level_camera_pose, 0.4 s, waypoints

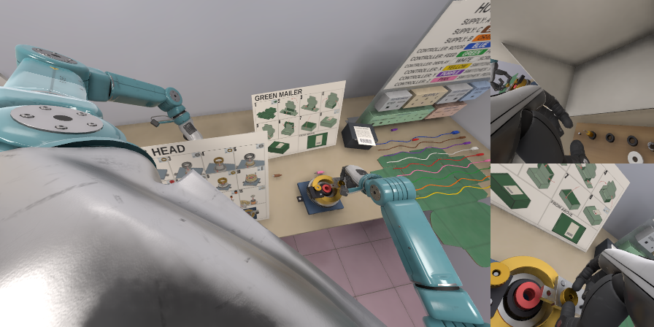R 367 572 259, 0 100 0, 23 0 97, 9, tips 17 31 106, 18 66 107, 7 44 70. L -201 568 415, 0 100 0, -75 0 66, 11, tips 17 -28 107, 18 -66 107, 6 -44 74. Base. Head 39 58. Camera 674, 0 85 53, 100 0 0
R592643315500600500523500597009t500500500i500500500m500500500 L450642354500600500425500566011t500500500i500500500m500500500 B500500500 E500500

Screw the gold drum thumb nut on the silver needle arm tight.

R592643315500600500517500599010t500499500i500502500m500500501 L450642354500600500425500566012m499500500
